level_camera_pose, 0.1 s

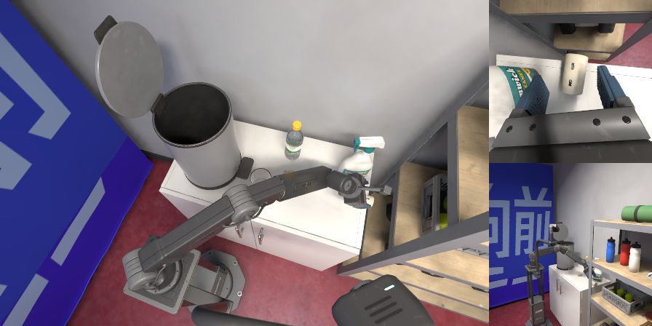R 342 882 311, 63 78 5, -6 11 -99, 73. Camera 973, -7 89 45, 100 8 0
R585720328563578505494511401073

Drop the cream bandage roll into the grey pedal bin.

R586721328563578503492511401073
